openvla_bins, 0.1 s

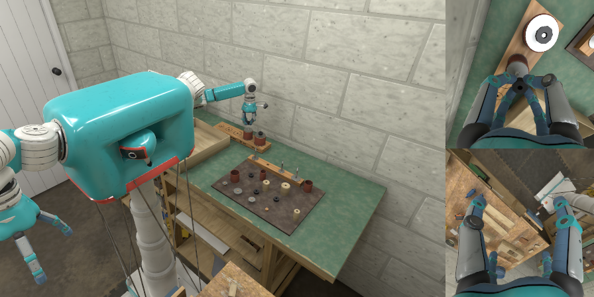R -365 194 507, -4 86 51, 68 -35 64, 126, tips 0 -73 123, 72 0 123, 0 72 123, -72 0 123. L 146 -148 1533, 1 82 57, 56 46 -69, 19, tips 0 16 122, 16 0 123, 0 -16 122, -17 0 123. Base. Camera 901, -1 -82 -58

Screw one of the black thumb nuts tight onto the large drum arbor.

128 128 128 128 128 128 255 128 128 128 128 128 128 128 128 128 128 128 128 128 131 131 128 126 127 9 128 128 128 128 128 128 128 128 128 128 128 128 128 128 128
